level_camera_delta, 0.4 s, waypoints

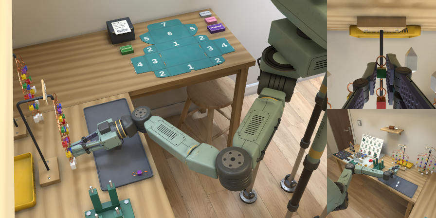R -332 890 719, -93 21 -30, 31 0 -95, 13. Base. Camera 983, -3 71 71, 100 4 0

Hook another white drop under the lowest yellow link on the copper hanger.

R501500501500500500515 B500500500
